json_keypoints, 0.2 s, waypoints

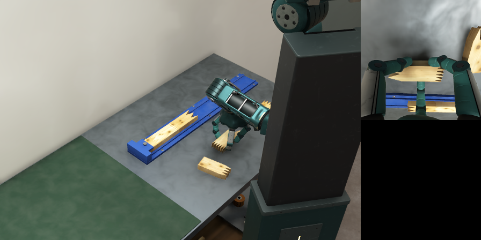R 273 68 29, 4 5 -100, -19 98 4, 47, tips 0 -28 150, 22 13 149, -36 21 153. Base. Camera -943 503 1193, 75 -16 -64, -19 -98 3
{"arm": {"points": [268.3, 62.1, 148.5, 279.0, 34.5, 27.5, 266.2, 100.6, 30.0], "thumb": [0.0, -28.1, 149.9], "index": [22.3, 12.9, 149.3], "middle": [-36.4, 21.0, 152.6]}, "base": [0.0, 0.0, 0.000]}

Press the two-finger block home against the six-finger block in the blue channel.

{"arm": {"points": [277.1, 56.5, 165.1, 290.8, 47.1, 43.4, 292.2, 98.9, 50.8], "thumb": [0.0, -21.4, 147.5], "index": [14.2, 8.8, 146.1], "middle": [-12.9, 7.5, 145.0]}, "base": [-0.1, 0.0, 0.000]}
